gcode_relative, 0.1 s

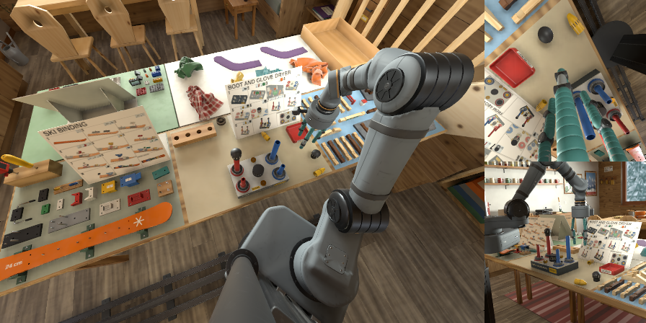R 494 216 194, -1 0 -100, -46 -89 1, 64. Base. Camera -10 205 828, 35 25 -90, 58 -81 0

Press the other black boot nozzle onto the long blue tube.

G91 G1 X12.1 Y-12.4 Z-16.0
